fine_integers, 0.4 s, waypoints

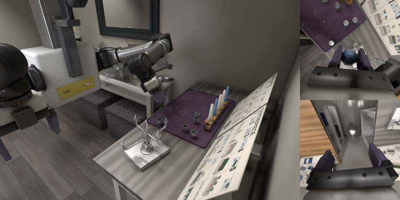R 500 -340 332, 0 0 -100, 0 100 0, 94. L 526 149 245, 37 34 -87, 68 -73 0, 40. Base. Camera 905 -400 593, -55 68 -48, 79 62 -2
50008,-33979,33178,-7,-31399,0,9400,52551,14880,24500,-26654,-10470,-7171,4019,0,0,0

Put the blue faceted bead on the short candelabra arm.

49999,-33988,33191,-7,-31402,-10,9400,52174,1190,23063,-27011,-9855,-7221,3028,0,1,0
